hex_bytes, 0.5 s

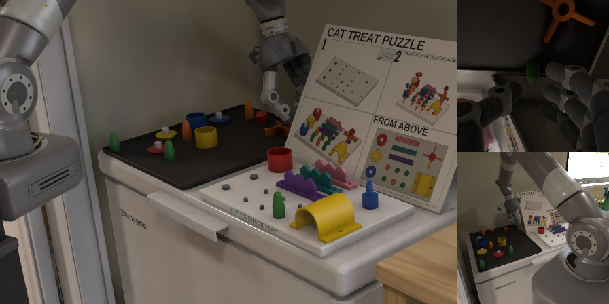R 101 510 1602, 16 96 -22, 81 0 59, 26, tips 0 -26 176, 30 24 179, 0 23 178, -30 24 179. Base. Camera 591, -3 35 94, 100 9 0

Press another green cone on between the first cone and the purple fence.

858801955800800800D44800800800800800800800800800800800800800800800
